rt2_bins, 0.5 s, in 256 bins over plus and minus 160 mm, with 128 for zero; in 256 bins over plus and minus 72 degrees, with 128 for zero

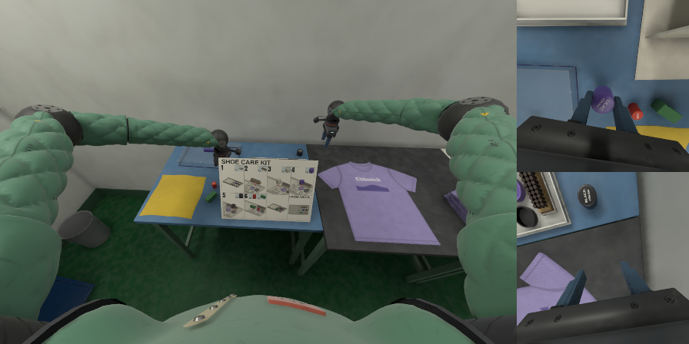R 969 -402 113, 0 0 -100, 100 -5 0, 63. L 787 181 66, 0 0 -100, -96 28 0, 36. Base. Head 0 48. Camera 146 0 773, 66 0 -75, 0 -100 0

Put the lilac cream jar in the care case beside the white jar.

0 128 127 127 128 128 128 109 139 39 147 128 128 132 194 128 128 128 128 128
